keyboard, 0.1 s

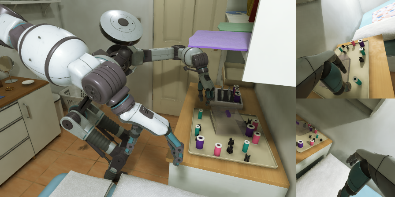R 12 411 455, 0 100 0, 98 0 -20, 119, tips 21 -14 152, 30 130 154, 6 130 155. L 343 573 1090, 1 100 0, -38 1 92, 20, tips 21 -30 153, 23 -86 155, 9 -54 93. Base. Camera 701, 0 45 89, 100 0 0

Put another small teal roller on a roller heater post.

L> a3 f7 s1
